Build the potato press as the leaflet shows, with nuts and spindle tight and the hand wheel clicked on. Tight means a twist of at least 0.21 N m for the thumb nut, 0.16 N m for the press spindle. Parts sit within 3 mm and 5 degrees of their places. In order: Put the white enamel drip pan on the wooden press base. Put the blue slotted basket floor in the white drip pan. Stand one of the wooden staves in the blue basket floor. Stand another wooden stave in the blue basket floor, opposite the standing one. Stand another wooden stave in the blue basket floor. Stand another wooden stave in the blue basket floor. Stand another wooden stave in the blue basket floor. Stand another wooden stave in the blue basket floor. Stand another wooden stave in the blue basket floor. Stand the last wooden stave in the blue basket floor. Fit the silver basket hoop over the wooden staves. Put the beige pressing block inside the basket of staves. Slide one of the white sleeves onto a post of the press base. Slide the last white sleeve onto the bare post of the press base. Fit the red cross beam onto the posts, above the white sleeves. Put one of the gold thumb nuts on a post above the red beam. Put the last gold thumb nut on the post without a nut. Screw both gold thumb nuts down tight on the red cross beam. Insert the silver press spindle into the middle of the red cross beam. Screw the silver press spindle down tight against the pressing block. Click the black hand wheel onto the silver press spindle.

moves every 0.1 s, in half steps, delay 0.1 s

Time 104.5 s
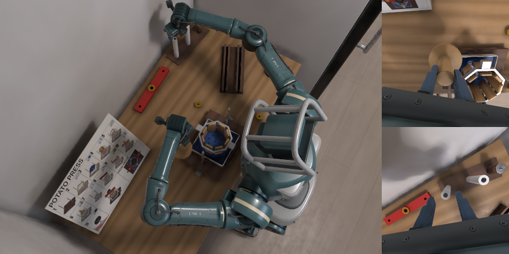C570 R472856489483597519575500566042e552813454 L481850362500600500573500569031e462802288

L575440557502520500500
L585442541500520500500e530456561
L594446521500520500500e532454547
L594464504500518500500
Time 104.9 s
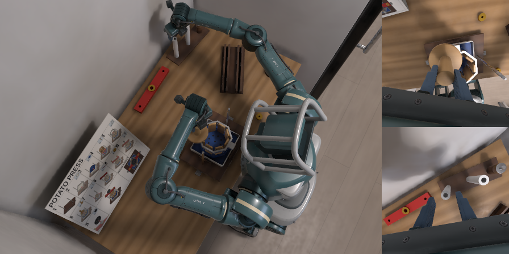C570 R472856489483597519575500566042e552813454 L499837373500600500582500557031e467793304

L580504495500512498500
L557540493500508498500
L528556496
L509550498500502500500
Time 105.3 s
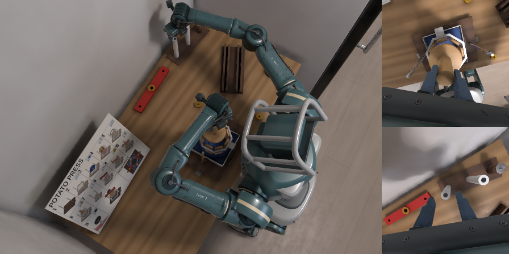C570 R472856489483597519575500566042e552813454 L514840372500600500587500549031e471789311

L500528498
hold
hold
L501508502
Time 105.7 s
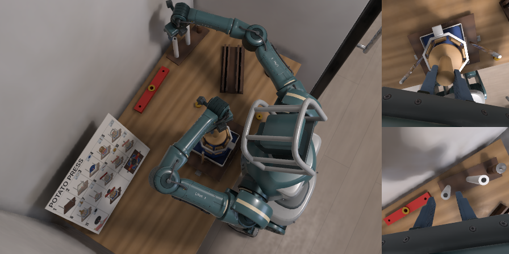C570 R472856489483597519575500566042e552813454 L515845372500600500587500549031e469792312

L503518503
L502524500
L500530500502500500500
L500548500
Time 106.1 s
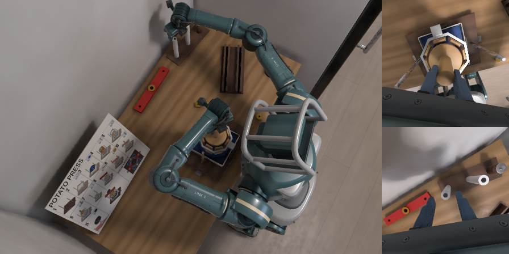C570 R472856489483597519575500566042e552813454 L515850373500600500587500549031e469793313

L500564500
L500566500
L500558500
L500544498
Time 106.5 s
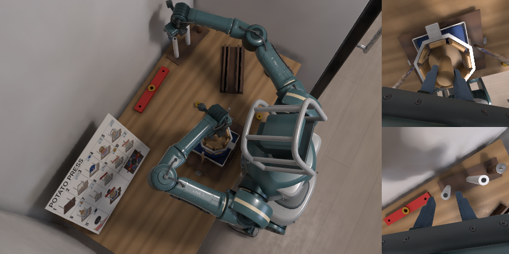C570 R472856489483597519575500566042e552813454 L515863373500600501587500549031e467799315

L500528500
L502514500
hold
hold
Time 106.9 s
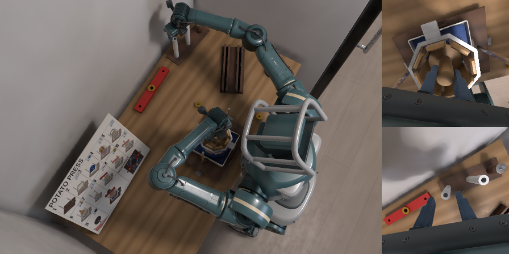C570 R472856489483597519575500566042e552813454 L515868373499600501587500549031e466802316

hold
R500512500502500499500
R498524501503500497500
R498532501
R500534500
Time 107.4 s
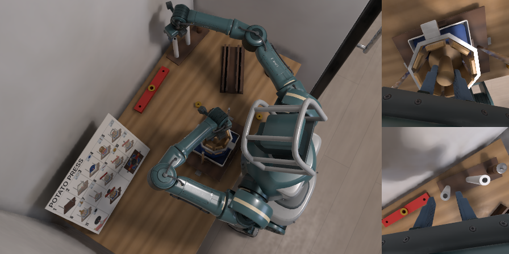C570 R472859489484597521575498566042e552814454 L515868373500600501587500549031e466802316

R502534500
R500534500
R498534500
R500530500
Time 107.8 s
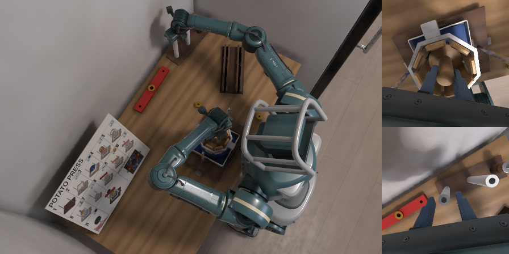C570 R472866489484597521575498566042e552817455 L515868373500600501587500549031e466802316

R500518500
R500506500502500500494 L500502500500500500512
R500500500
R500500500500500500494
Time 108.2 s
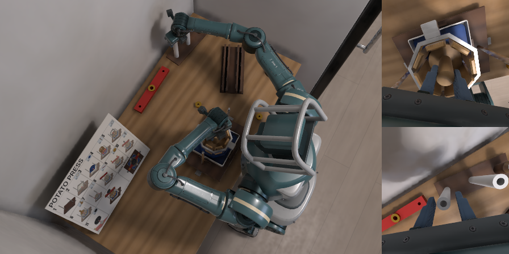C570 R472871489484596521575498566037e553819456 L515868372500600501587500549032e466802316

hold
R500500500500500500494
hold
R500498500500500500494
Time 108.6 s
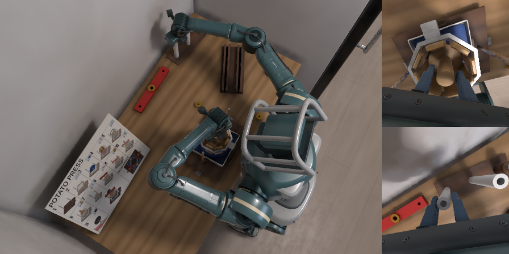C570 R472871489484596521575498566025e553819456 L515869372500600501587500549043e466802316

hold
R500500500500500500494
R500500500
R500496500 L500496500
R500478500 L500478500
